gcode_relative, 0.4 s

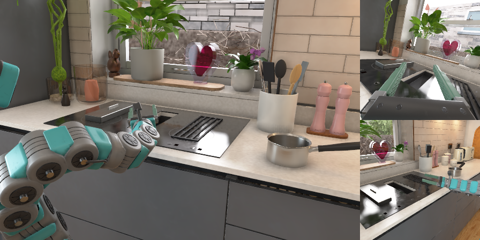R 488 13 1003, 84 51 17, 49 -86 15, 73. Camera -471 -551 1291, 88 38 -28, 40 -92 3

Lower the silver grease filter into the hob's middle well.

G91 G1 X35.5 Y51.7 Z-2.7 A-1.0 B7.2 C-3.8 S23.9
